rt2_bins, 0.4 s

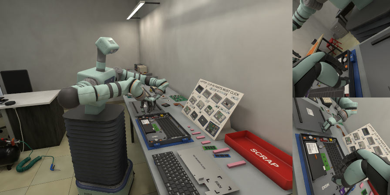R 450 -248 163, 0 1 -100, 57 82 1, 20, tips 13 23 104, 17 56 105, 3 55 105. L 443 14 71, -3 -8 -100, 59 81 -8, 16, tips 13 -25 105, 18 -54 105, 3 -54 105. Base. Camera 616 -1070 534, -19 93 -32, 98 19 -3

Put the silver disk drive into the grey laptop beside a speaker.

0 128 128 128 128 128 128 193 128 128 128 128 128 128 128 128 128 135 217 128 132 129 179 204 128 128 128 128 128 128 128 128 128 128 128 128
